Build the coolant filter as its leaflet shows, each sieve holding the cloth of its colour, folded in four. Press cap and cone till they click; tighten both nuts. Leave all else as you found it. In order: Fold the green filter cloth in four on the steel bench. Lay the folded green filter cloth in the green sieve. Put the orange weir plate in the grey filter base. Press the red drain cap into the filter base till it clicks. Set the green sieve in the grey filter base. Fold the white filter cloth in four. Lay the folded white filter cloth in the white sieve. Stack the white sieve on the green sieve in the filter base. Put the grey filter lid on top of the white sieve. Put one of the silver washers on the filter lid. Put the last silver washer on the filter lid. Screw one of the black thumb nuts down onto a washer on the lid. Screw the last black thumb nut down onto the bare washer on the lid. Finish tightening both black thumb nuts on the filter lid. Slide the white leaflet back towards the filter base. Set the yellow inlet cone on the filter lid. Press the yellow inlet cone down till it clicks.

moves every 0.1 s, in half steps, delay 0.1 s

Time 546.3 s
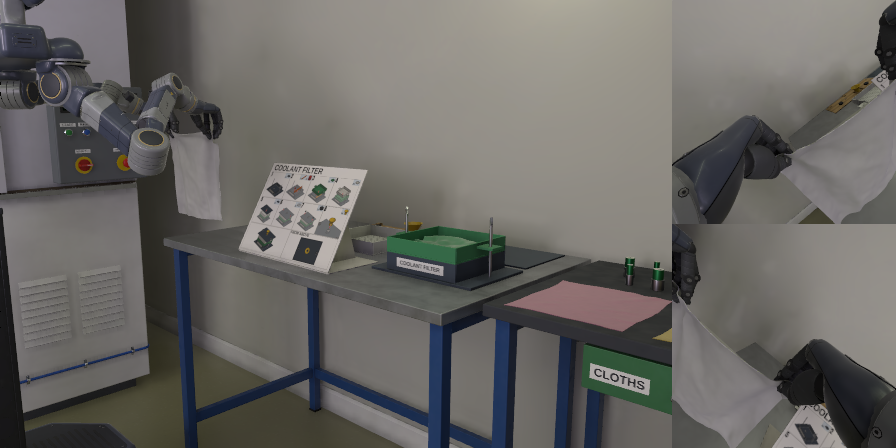C510 R399513741516590540549457576000t512544624i521546624m502550627r487547622l473549609e382520634 L359513784541590514422542454000t513454624i522448626m503449625r487453622l472451609e252476811

hold
hold
hold
hold
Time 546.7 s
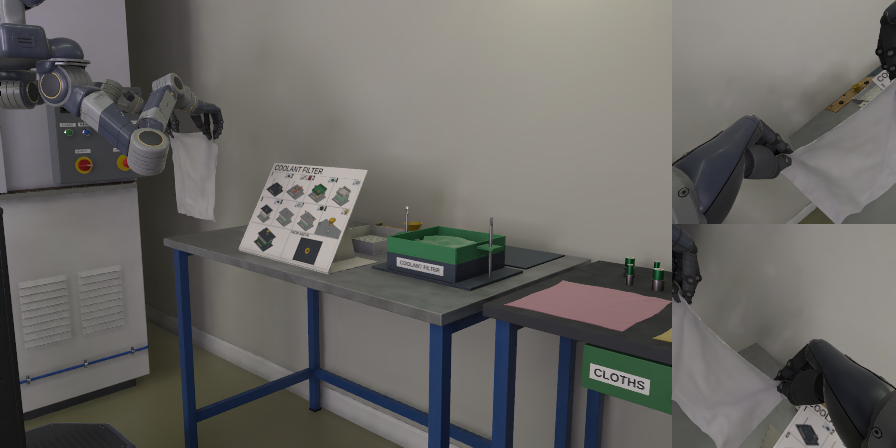C510 R399513742515590540548458577000t512544624i521546624m502550627r487547622l473549609e382520634 L359513785540590514422542454000t513454624i522448626m503449625r487453622l472451609e252476811

hold
hold
hold
hold
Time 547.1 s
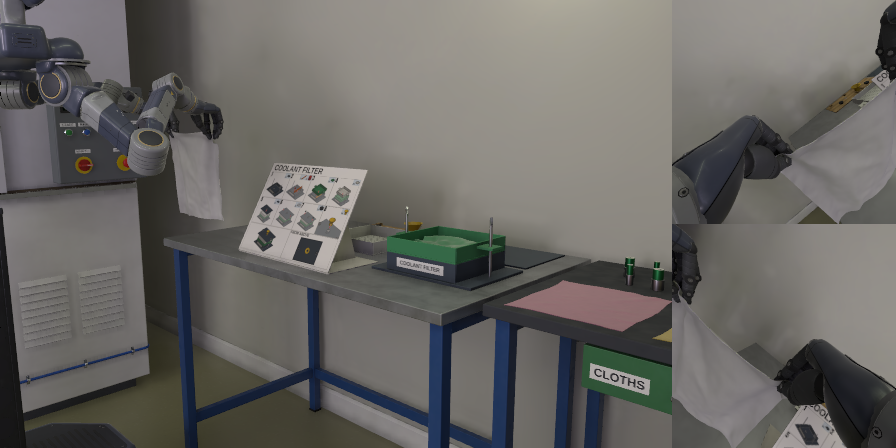C510 R399513741515590540548458577000t512544624i521546624m502550627r487547622l473549609e382520634 L359513785541590514422542454000t513454624i522448626m503449625r487453622l472451609e252476811

hold
hold
hold
hold
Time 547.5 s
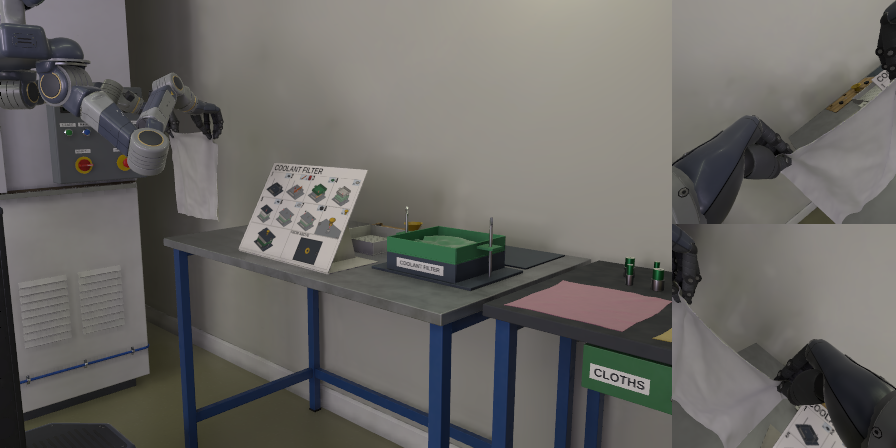C510 R399513741515590540548458577000t512544624i521546624m502550627r487547622l473549609e382520634 L359513785541590514422542454000t513454624i522448626m503449625r487453622l472451609e252476811

hold
hold
hold
hold
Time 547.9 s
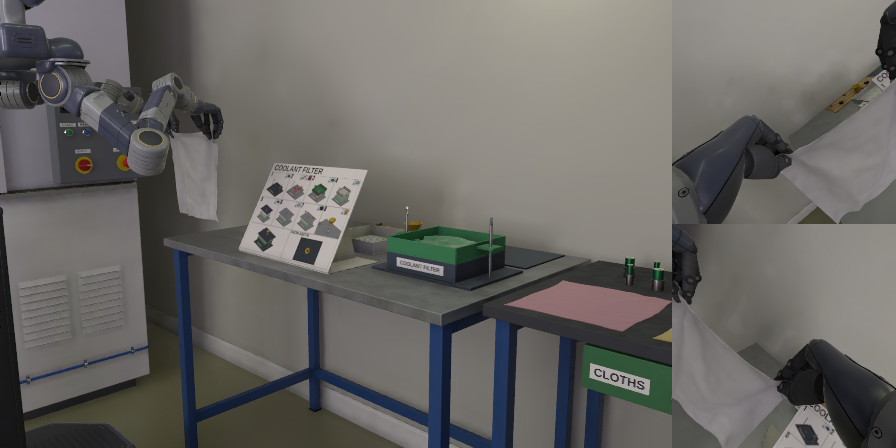C510 R399513741515590540548458577000t512544624i521546624m502550627r487547622l473549609e382520634 L359513785541590514422542454000t513454624i522448626m503449625r487453622l472451609e252476811

hold
hold
hold
hold
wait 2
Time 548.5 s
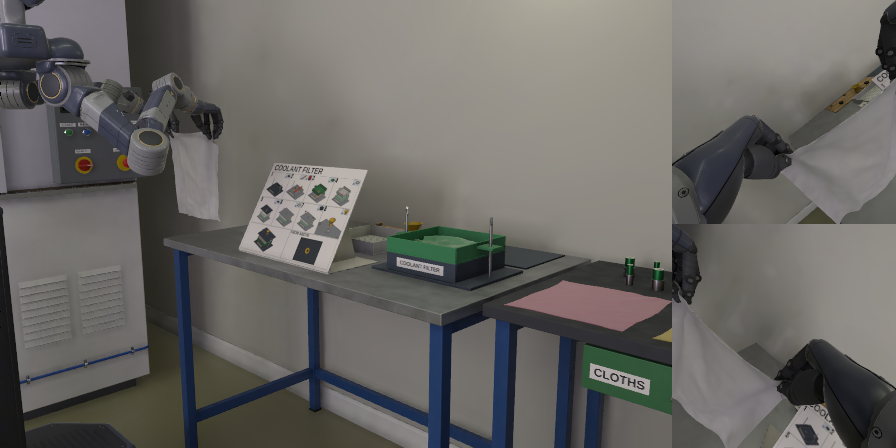C510 R399513741515590540548458577000t512544624i521546624m502550627r487547622l473549609e382520634 L359513785541590514422542454000t513454624i522448626m503449625r487453622l472451609e252476811

hold
hold
hold
hold
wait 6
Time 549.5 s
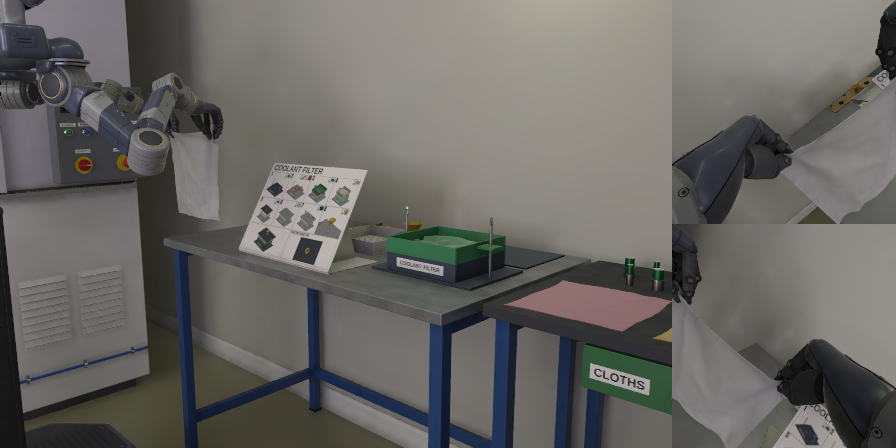C510 R399513741515590540548458577000t512544624i521546624m502550627r487547622l473549609e382520634 L359513785541590514422542454000t513454624i522448626m503449625r487453622l472451609e252476811

hold
hold
hold
hold
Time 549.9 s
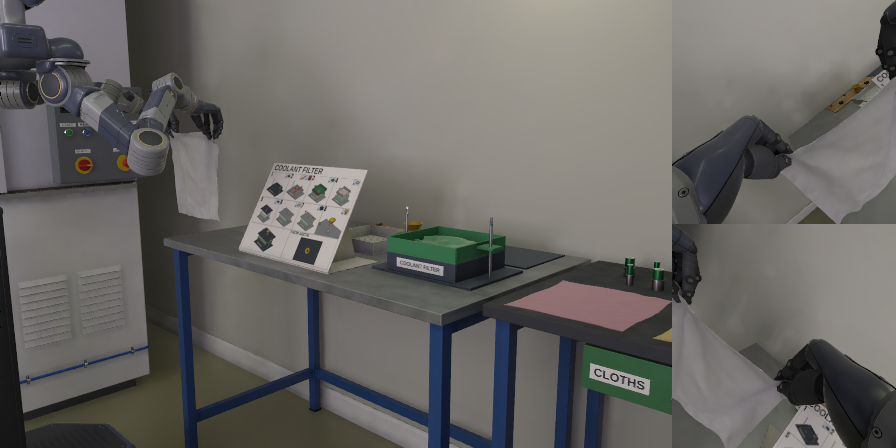C510 R399513741515590540548458577000t512544624i521546624m502550627r487547622l473549609e382520634 L359513785541590514422542454000t513454624i522448626m503449625r487453622l472451609e252476811

hold
hold
hold
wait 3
R483502492 L483502492
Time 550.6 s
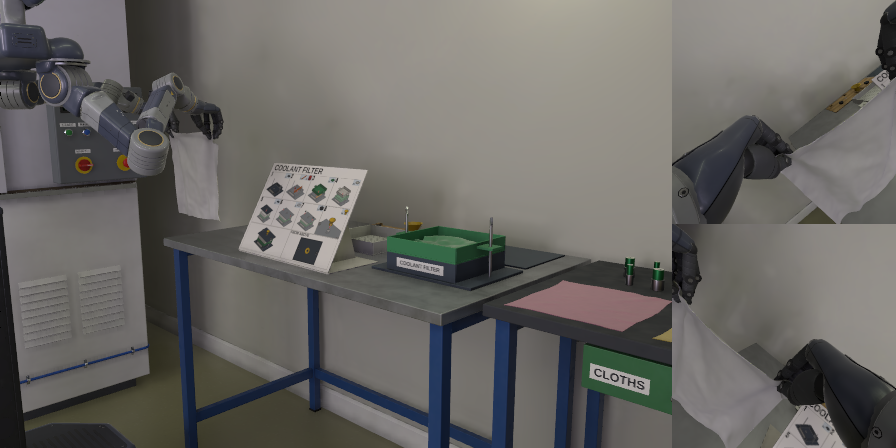C510 R399513741515590540548458577000t512544624i521546624m502550627r487547622l473549609e382520634 L359513785541590514422542454000t513454624i522448626m503449625r487453622l472451609e252476811

R470506486 L470506486
R464508484 L463508486
R464506484 L463506486
R463506486e493508497 L463508486e476502498
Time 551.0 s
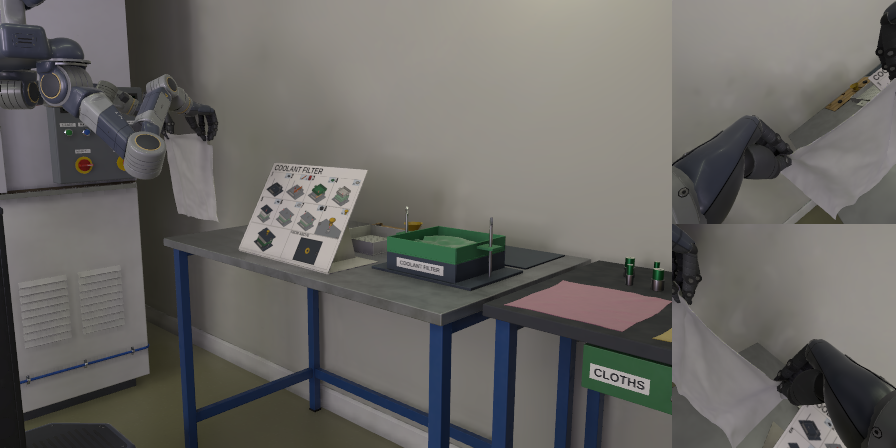C510 R393514739516590540548457576000t512544624i521546624m502550627r487547622l473549609e378524632 L353514782541590514422542454000t513454624i522448626m503449625r487453622l472451609e248479811

R466508485e486508492 L466508485
R467508484e481512492 L466508485
R467508484e479514494 L467508484
R474514484e479516491 L473514486
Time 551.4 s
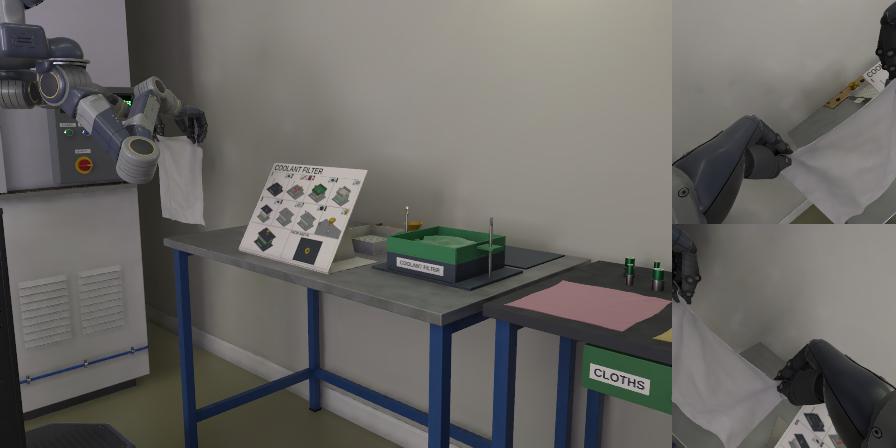C510 R387516736516590540548457577000t512544624i521546624m502550627r487547622l473549609e376525631 L347516780541590514422542454000t513454624i522448626m503449625r487453622l472451609e244479810

R480518487e476516488 L480518487
R483518486 L483518486
R484518485 L484518485
R484520485 L484520485
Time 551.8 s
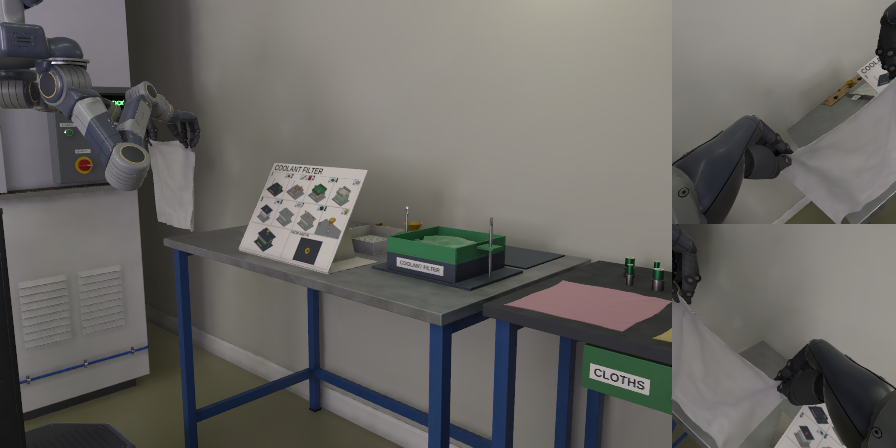C510 R382520733516590540548457576000t512544624i521546624m502550627r487547622l473549609e370529628 L342520777541590514422542454000t513454624i522448626m503449625r487453622l472451609e241482810

R484520485 L484518485
R484518485 L484518485
R484520485 L484520485
R489528491 L489528488
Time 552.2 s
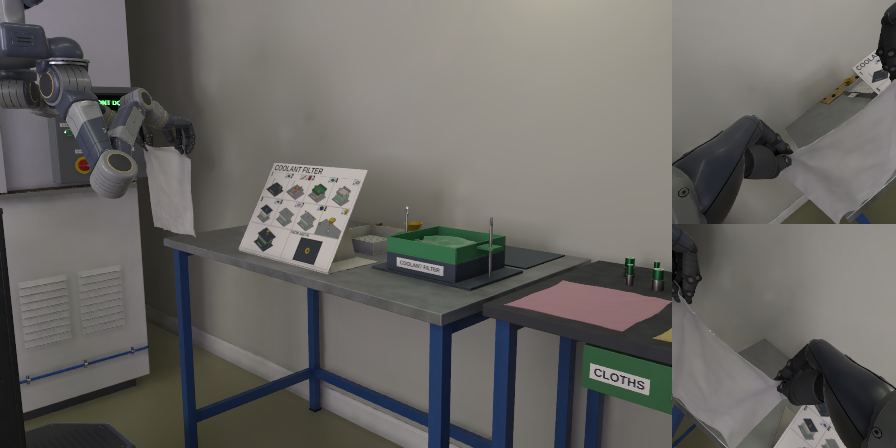C510 R379524730516590540548457576000t512544624i521546624m502550627r487547622l473549609e362533624 L339524774541590514422542454000t513454624i522448626m503449625r487453622l472451609e241486809

R494534495 L494536495
R495540496 L497540497
R495540496 L495540496e494524495
R495540496 L494540495e494520495
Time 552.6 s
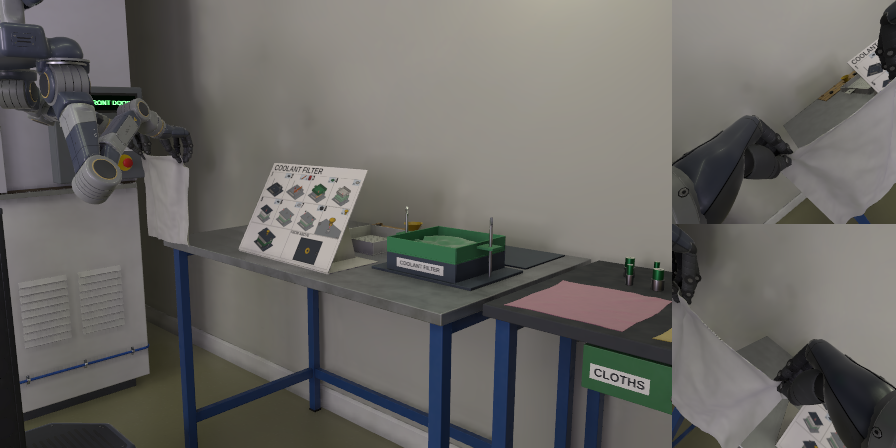C510 R377533729516590540548457576000t512544624i521546624m502550627r487547622l473549609e351536619 L338533772541590514422542453000t513454624i522448626m503449625r487453622l472451609e239494808

R497540495e488486473 L495540496
R498540496e505476471 L498540499
R501538498e513476477 L500538500
R502536501e514478483 L502536501
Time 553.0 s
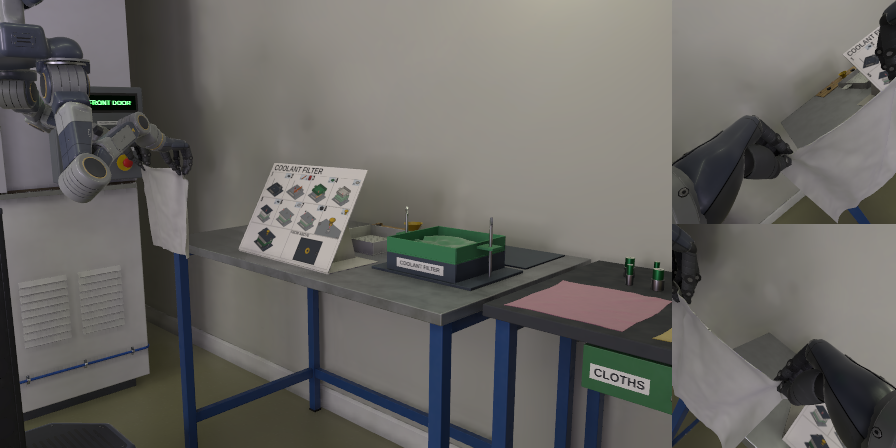C510 R377541729516590540548457577000t512544624i521546624m502550627r487547622l473549609e350534614 L337541772541590514422542454000t513454624i522448626m503449625r487453622l472451609e238498807

R502536501e513480487 L502536501
R499536502e513482490 L502536501
R500534500e512486492 L499534502
R500520500e508494496 L498520499
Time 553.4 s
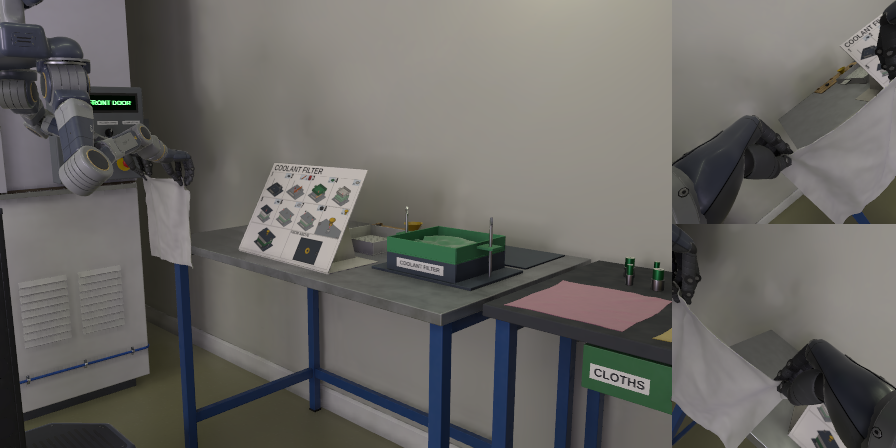C510 R378549729515590540548458577000t512544624i521546624m502550627r487547622l473549609e352529611 L338549773541590514422542454000t513454624i522448626m503449625r487453622l472451609e238503805

R498506499e503498500 L498506499
hold
hold
R506508505 L507508508
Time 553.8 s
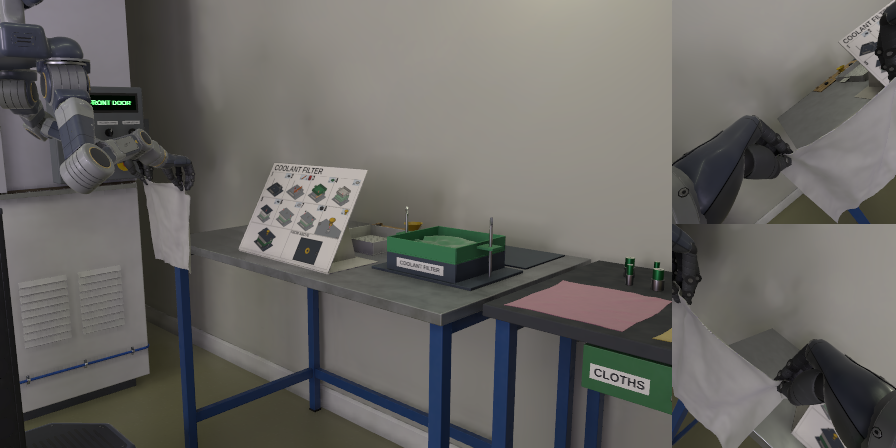C510 R378552729515590540548458577000t512544624i521546624m502550627r487547622l473549609e353528611 L338552773541590514422542454000t513454624i522448626m503449625r487453622l472451609e237504805

R516518513 L514518514
R519522518 L517522517
R517522517 L517522517
R516520515 L517520517
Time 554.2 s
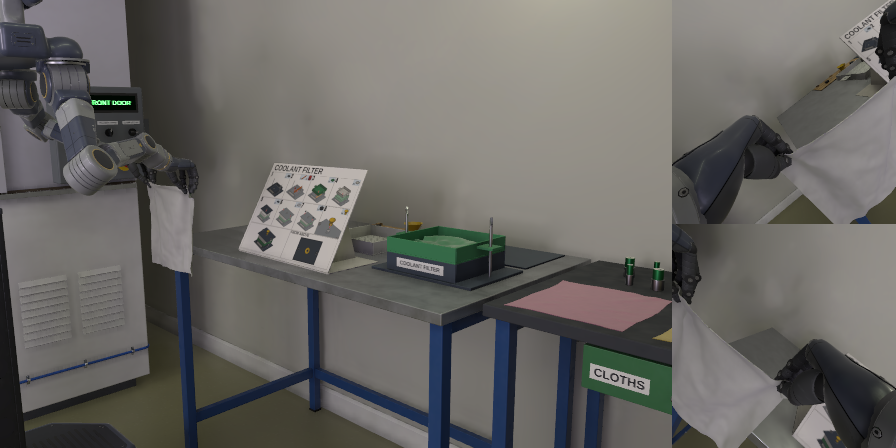C510 R381556732515590540548458577000t512544624i521546624m502550627r487547622l473549609e355530614 L341556776540590514422542454000t513454624i522448626m503449626r487453622l472451609e239506804

R516520515 L516520515
R517520514 L516520515
R516520515 L516520515
R521518519 L521518519e516500503
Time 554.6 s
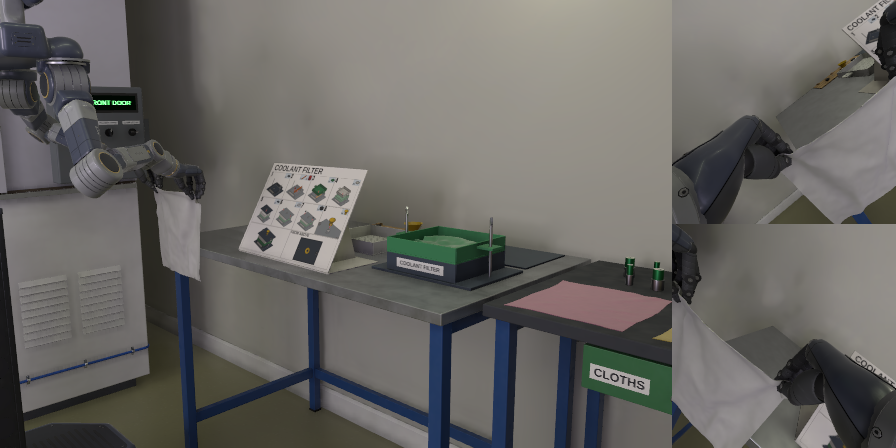C510 R385560736515590540548458577000t512544624i521546624m502550627r487547622l473549609e356532617 L345560779540590514422542454000t513454624i522448626m503449626r487453622l472451609e240507804

R524516522 L524516522e519498505
R525516523 L524516524e517500504
R525514523 L525514523
R524514522 L525512523
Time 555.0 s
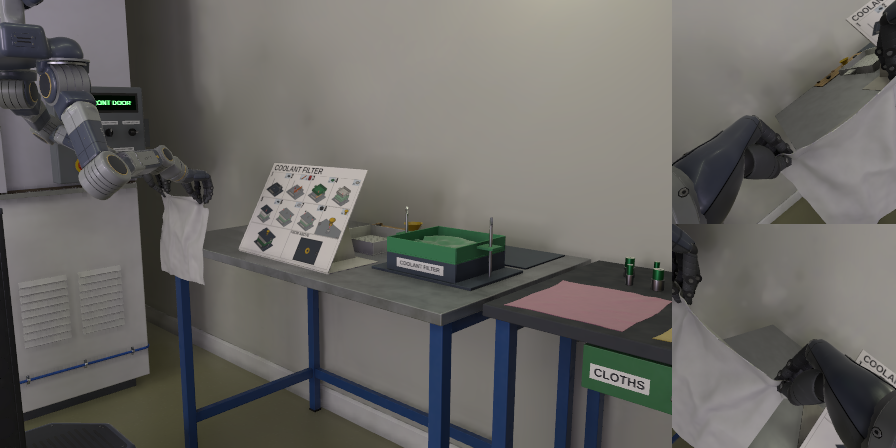C510 R390564741515590540548458577000t512544624i521546624m502550627r487547622l473549609e360533622 L350564784540590514422542454000t513454624i522448626m503449626r487453622l472451609e244508804

R524514522 L524514522
R525514523 L522514523
R525514523 L522514523e520500501
R525514523 L524514524e522498502
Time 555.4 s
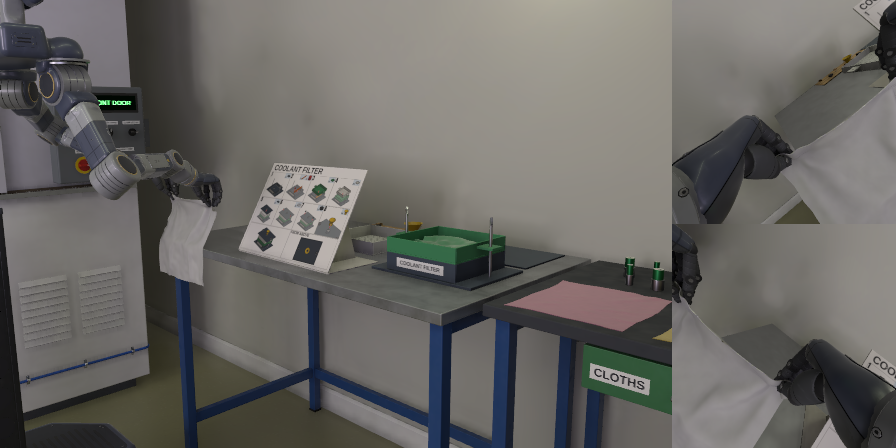C510 R397568747515590540548458577000t512544624i521546624m502550627r487547622l473549609e365534629 L357568790540590514422542454000t513454624i522448626m503449626r487453622l472451609e249509804

R525512523 L525514523e521504499
R524510522 L525512523e521504499
R524508522 L525508523e523500500
R524508522 L524506524e522496502
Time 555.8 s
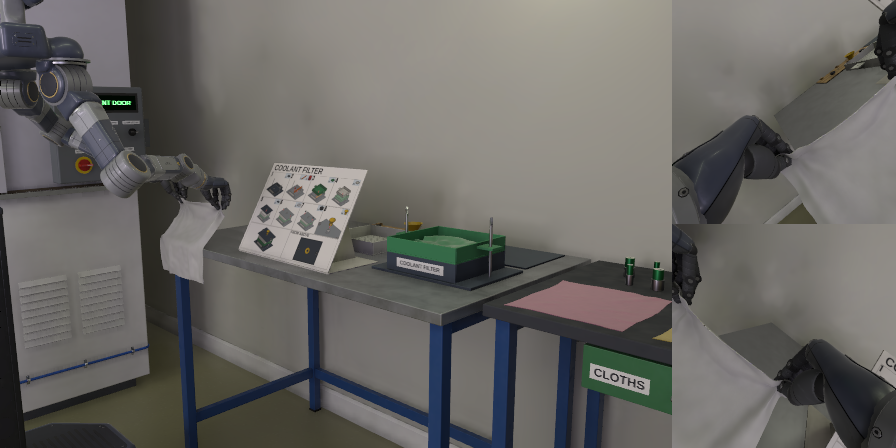C510 R402571751515590540548458577000t512544624i521546624m502550627r487547622l473549609e368534633 L362571795540591513422542454000t513454624i522448626m503449626r487453622l472451609e252509804

R525506523 L522506523
R525506523 L522506523
R525508523 L525508523
R525508523 L525508523
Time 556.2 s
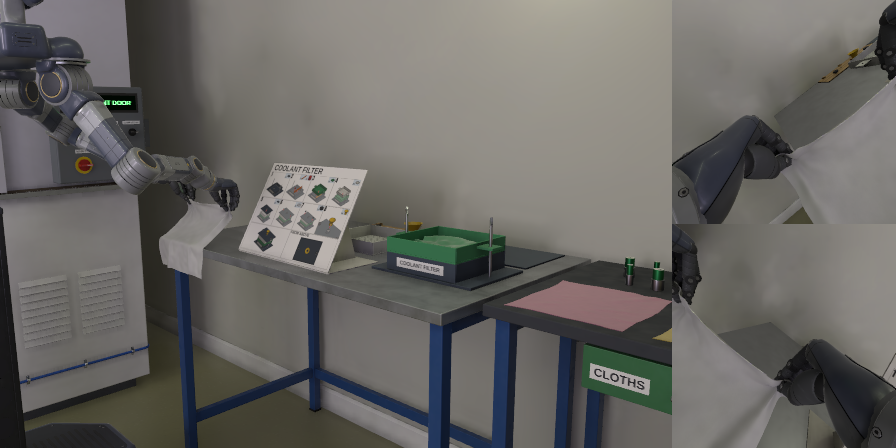C510 R408573757515590540548458577000t512544624i521546624m502550627r487547622l473549609e373532639 L368573800540590514422542454000t513454624i522448626m503449626r487453622l472451609e257509804

R524506522 L524508522
R524506522 L524506522e527498498
R522506520 L521506522e527496498
R513504513 L513502513
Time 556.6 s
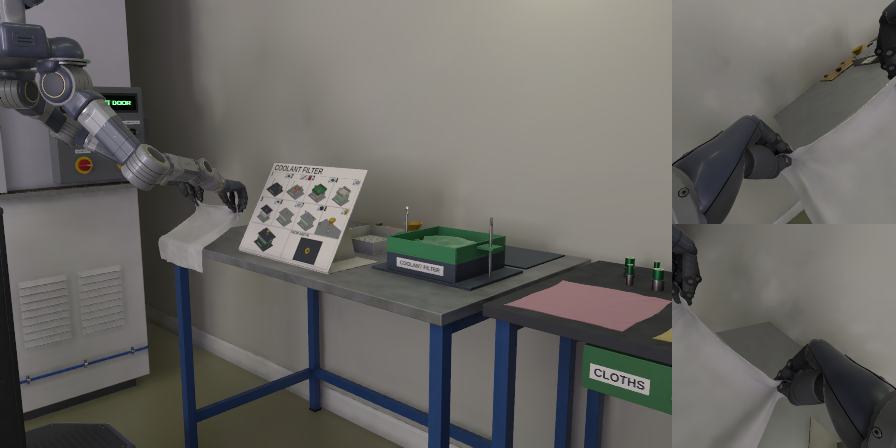C510 R414575762515590540548458577000t512544624i521546624m502550627r487547622l473549609e377530645 L374575805540590514422542454000t513454624i522448626m503449626r487453622l472451609e262509804

hold
L498498499
R497496497
hold
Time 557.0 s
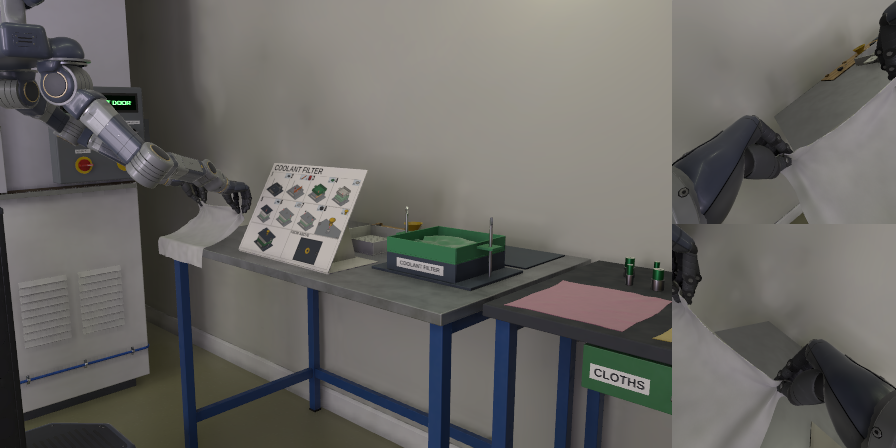C510 R416575764515590540548458577000t512544624i521546624m502550627r487547622l473549609e378529647 L376576807540590514422542454000t513454624i522448626m503449626r487453622l472451609e264509804

hold
hold
hold
hold
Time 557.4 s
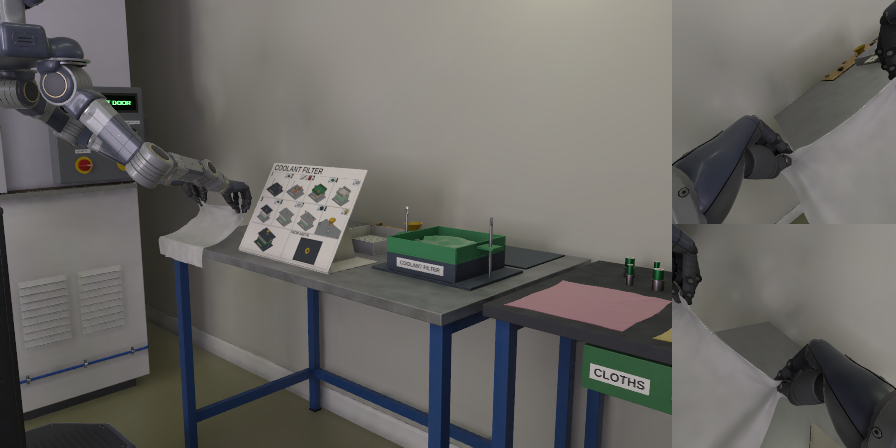C510 R416575764515590540548458577000t512544624i521546624m502550627r487547622l473549609e378529647 L376576807541590514422542454000t513454624i522448626m503449626r487453622l472451609e264509804

hold
hold
hold
hold
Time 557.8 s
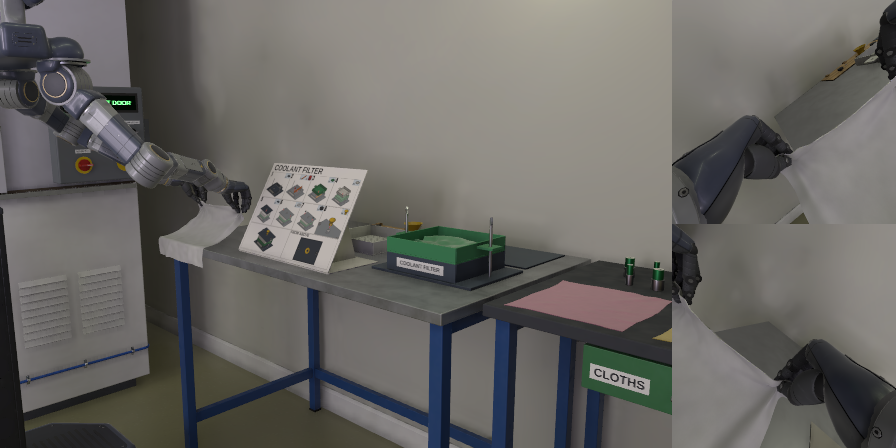C510 R416575764515590540548457577000t512544624i521546624m502550627r487547622l473549609e378529647 L376576807541590514422542454000t513454624i522448626m503449626r487453622l472451609e264509804

hold
hold
R508498506 L507498508
R519498515 L516498515
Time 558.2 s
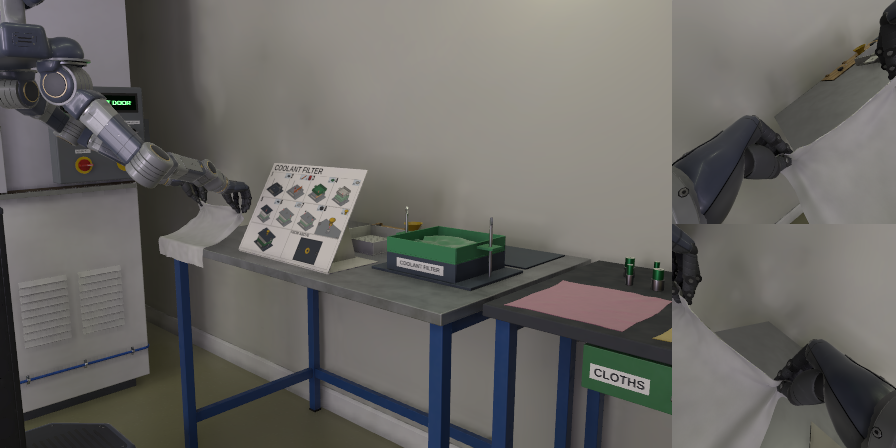C510 R416575764515590540548458577000t512544624i521546624m502550627r487547622l473549609e378529647 L376576807541590514422542454000t513454624i522448626m503449626r487453622l472451609e264509804

R522498518 L521500519
R522500518 L522500518
R522498518 L522498518
R519496518 L519496518
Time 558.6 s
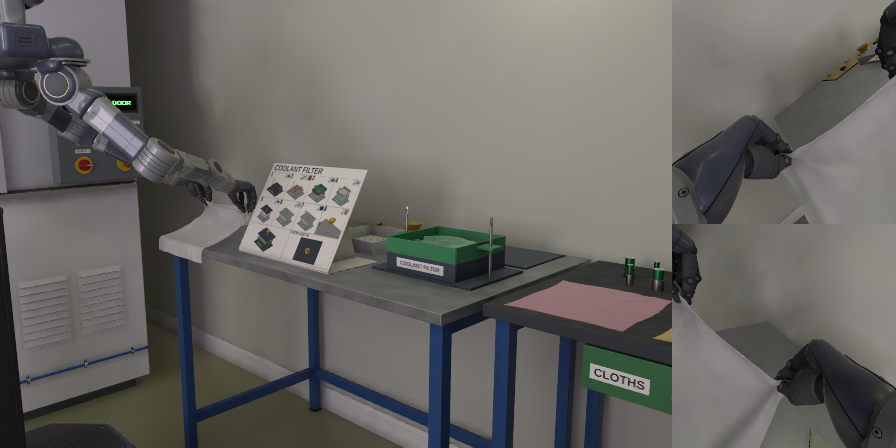C510 R421576768515590540548458577000t512544624i521546624m502550627r487547622l473549609e383525653 L381576812540590514422542454000t513454624i522448626m503449626r487453622l472451609e269508803

R519496518 L519496518
R519498518 L519498518e527492496
R520498516 L519498518e528492494
R520500516 L520498516e526494493
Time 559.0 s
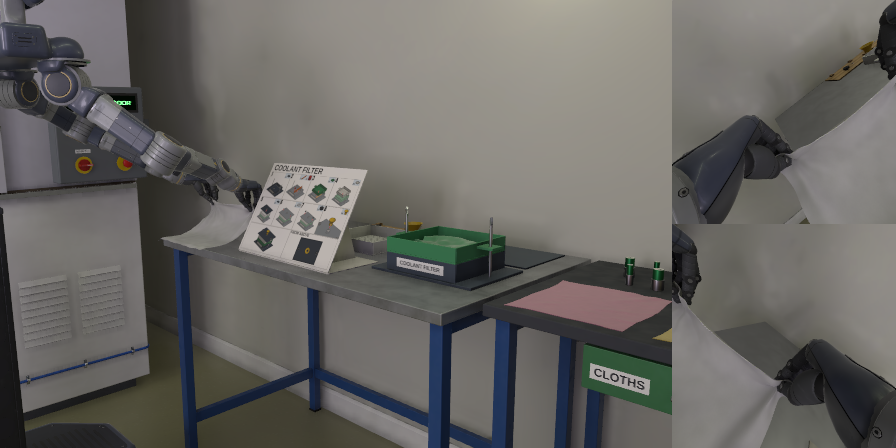C510 R425575772515590540548458577000t512544624i521546624m502550627r487547622l473549609e385522658 L385576815540590514422542454000t513454624i522448626m503449626r487453622l472451609e273507802

R519498518 L520498516e529496493
R517498517 L517498517e526498493
R511498509 L510498510e518500494
Le508502496
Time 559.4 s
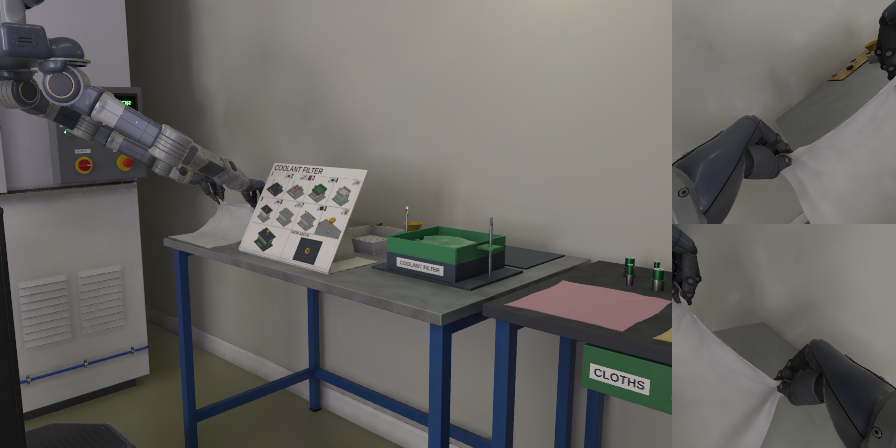C510 R430576776515590540548458577000t512544624i521546624m502550627r487547622l473549609e388517664 L390576819540590513422542454000t513454624i522448626m503449626r487453622l472451609e278506801

hold
hold
hold
hold
